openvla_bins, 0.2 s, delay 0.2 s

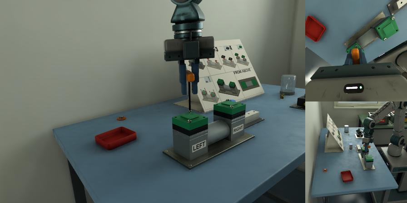R 90 -31 525, 7 96 27, 100 -7 -1, 15. Base. Camera 275, -6 -96 -26

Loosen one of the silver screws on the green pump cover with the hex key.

129 128 127 121 46 105 0 128 128 128
